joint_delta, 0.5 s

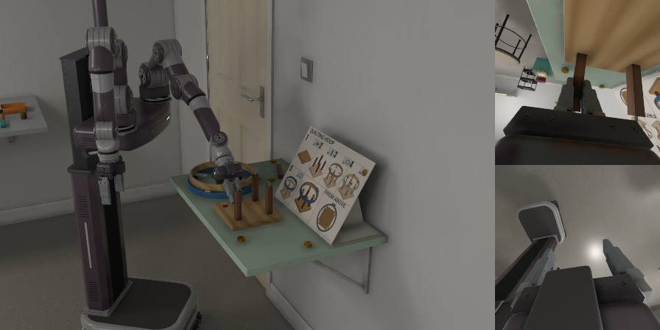R joints 75 1 53 120 3 6 -78, 117 -398 150, 0 0 -100, 0 -100 0, 94. L joints -41 47 75 10 70 10 -79, 497 -240 95, 42 -57 -71, 81 59 0, 19. Torso joints 792. Base. Camera 942 -2072 972, -20 91 -37, 98 21 -1

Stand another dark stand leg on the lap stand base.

R499498497501498504503500 L500527483499548498452481 T498 B500500500
